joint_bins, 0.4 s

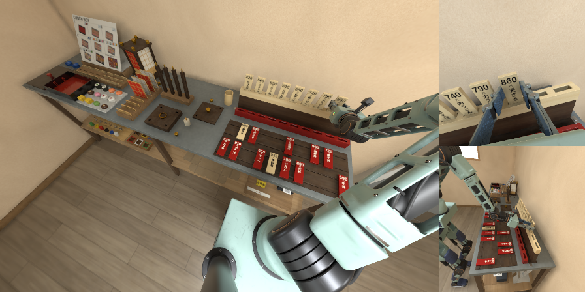R joints 36 45 19 111 -22 -41 -4, 716 -169 213, 94 -3 -35, -3 -100 0, 41. Torso joints 396. Base. Camera -17 161 718, 49 20 -85, 38 -92 0

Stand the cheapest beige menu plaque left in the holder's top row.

128 128 128 128 128 127 128 101 128 128 128 128
